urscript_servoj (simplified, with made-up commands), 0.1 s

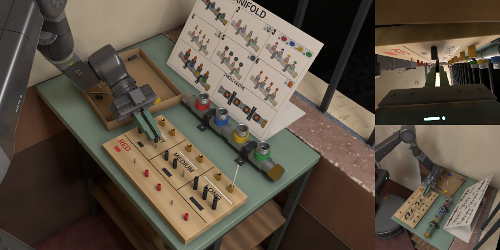R joints -16 70 77 -45 87 -25, 556 -70 68, -34 -83 -43, 93 -38 0, 9. Torso joints 471. Base. Camera -67 -443 855, 63 29 -72, 47 -88 7
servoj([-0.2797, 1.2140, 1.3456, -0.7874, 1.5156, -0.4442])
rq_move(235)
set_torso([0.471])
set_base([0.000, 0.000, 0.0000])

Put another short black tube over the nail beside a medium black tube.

servoj([-0.2800, 1.2185, 1.3440, -0.7863, 1.5126, -0.4413])
rq_move(255)
set_base([0.000, 0.000, -0.0002])
